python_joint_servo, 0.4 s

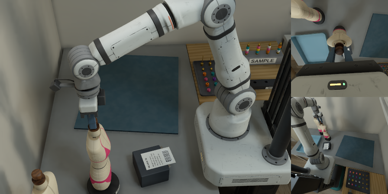R joints -19 16 94 0 70 -164, 538 163 370, 0 0 -100, 5 -100 0, 27. Torso joints 538. Base. Camera 404 871 1153, -2 -72 -70, -100 4 0
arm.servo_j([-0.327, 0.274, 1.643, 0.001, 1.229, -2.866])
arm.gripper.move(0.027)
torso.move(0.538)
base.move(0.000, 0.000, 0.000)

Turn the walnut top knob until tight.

arm.servo_j([-0.324, 0.274, 1.644, 0.003, 1.227, -2.468])
arm.gripper.move(0.015)
